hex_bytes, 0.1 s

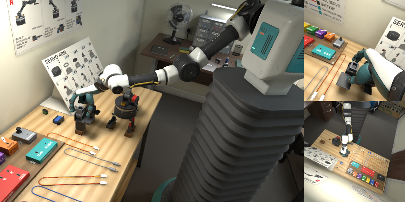R -207 636 802, -10 94 -33, -96 0 27, 57, tips 15 11 125, 24 82 126, 6 82 126, -10 41 66, -21 39 60. Base. Camera 758, 10 55 83, 99 -17 0

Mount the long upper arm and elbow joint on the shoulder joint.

8008008008008008008E780084B8008007B48008007AE800800800800800800800800800800
